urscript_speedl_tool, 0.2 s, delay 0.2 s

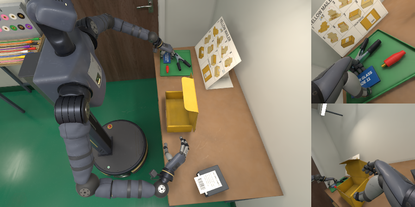R 55 880 296, -10 27 96, 90 -39 20, 70, tips 15 4 124, 21 90 125, 4 89 125, -13 90 121, -27 92 108. L 52 1032 1020, 2 100 3, -100 2 1, 53, tips 14 -8 124, 21 -75 126, 4 -76 125, -12 -73 122, -28 -73 109. Base. Camera 1901, -3 86 51, 100 4 0

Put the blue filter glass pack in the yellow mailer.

speedl(in_tool([0.000, 0.000, 0.000, 0.00, 0.00, 0.00]), a=5) # right
rq_move(69) # right
set_thumb([0.000, 0.000, 0.000]) # right
set_index([0.000, 0.000, 0.000]) # right
set_middle([0.000, 0.000, 0.000]) # right
set_ring([0.000, 0.000, 0.000]) # right
set_little([0.000, 0.000, 0.000]) # right
speedl(in_tool([0.000, 0.000, 0.000, 0.00, 0.00, 0.00]), a=5) # left
rq_move(161) # left
set_thumb([-0.002, -0.016, -0.003]) # left
set_index([0.000, 0.007, -0.003]) # left
set_middle([0.000, 0.011, -0.001]) # left
set_ring([-0.001, -0.005, -0.002]) # left
set_little([0.000, 0.008, 0.000]) # left
set_base([0.000, 0.000, 0.00])
